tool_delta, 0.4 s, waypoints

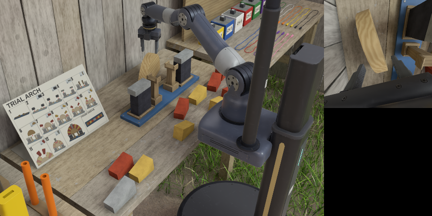R -57 999 1884, 0 100 -1, 95 0 -30, 64. Base. Camera 1197, 0 59 81, 100 -1 0

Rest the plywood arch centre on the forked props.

R518491517500501498500 B500500500
